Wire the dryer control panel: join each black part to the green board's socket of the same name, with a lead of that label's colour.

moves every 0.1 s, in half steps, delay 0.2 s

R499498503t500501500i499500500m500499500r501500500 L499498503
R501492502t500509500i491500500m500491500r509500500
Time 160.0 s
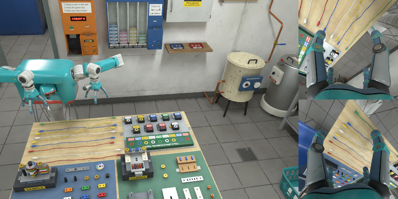C537 R322745549499600500600501508126t500427623i572500623m500572623r428500623e253704568 L417745579500600500400500492126t500573623i573500623m500427623r427500623e445709643

R501484502t500512500i488500500m500488500r512500500
R499484503t500511500i489500500m500489500r511500500
Rt500508499i490500499m500490499r510500499
Rt500506500i489500500m500489500r511500500
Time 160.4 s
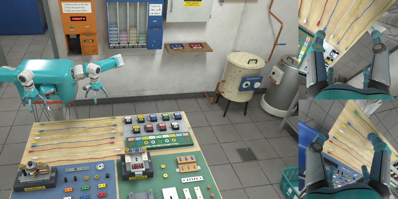C537 R322743549499600500600501508109t500439623i561500624m500561624r439500624e254703569 L417745579500600500400500492126t500573623i573500623m500427623r427500623e445709643

Rt500505500i489500500m500489500r511500500
Rt500505500i488500500m500488500r512500500
Rt500507500i489500500m500489500r511500500
Rt500508500i489500500m500489500r511500500
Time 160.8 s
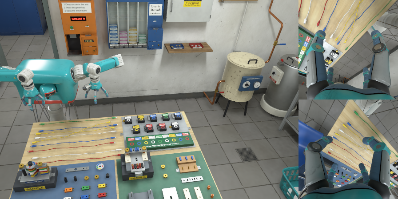C537 R322743549499600500600501508090t500446623i549500623m500549623r451500623e254703569 L417745579500600500400500492126t500573623i573500623m500427623r427500623e445709643

R501496502t500509500i488500500m500488500r512500500
Rt500508500i488500500m500488500r512500500
R499496503t500509500i488500500m500488500r512500500
Rt500512500i487500500m500487500r513500500
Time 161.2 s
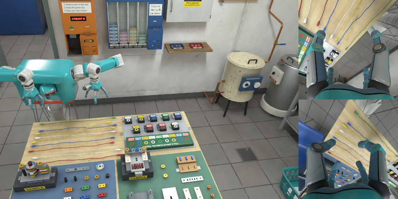C537 R322743549499600500600501508066t500456623i536500624m500536624r464500624e254703569 L417745579500600500400500492126t500573623i573500623m500427623r427500623e445709643

Rt500512500i492500500m500492500r508500500
Rt500512500i494500500m500494500r506500500
R501496502t500512500i496500500m500496500r504500500 L500496500
R501490502t500507497i487500495m500487495r513500495e502504495 L500490500e502498499
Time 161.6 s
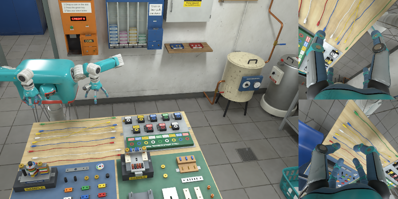C537 R322743549499600500600501508042t500469623i525500624m500525624r475500624e254703569 L417745579500600500400500492126t500573623i573500623m500427623r427500623e445709643

R499480503t500502500i498500500m500498500r502500500e501504490 L499480503e503492498
R499472503t500506498i491500497m500491497r509500497e501496490 L499472503e503482498
R499464503t500516494i481500490m500481490r519500490e502486492 L499464503e503472498
R499456503t500502501i504500501m500504501r496500501e504478495 L501456502e502464499
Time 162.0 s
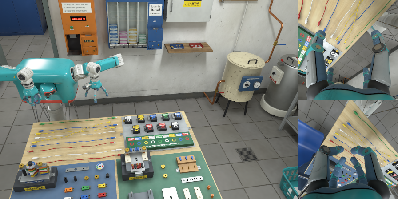C537 R322739549500600500600500508028t500477622i518500622m500518622r482500622e254703568 L417741579500600500400500492126t500573623i573500623m500427623r427500623e446707642

R501450502e505474497 L501448502e501464497
R500448500e506472499 L499448503e501464497
R500450500e504472500 L499452503e501464497
R499458503e503472498 L498458501e501464497
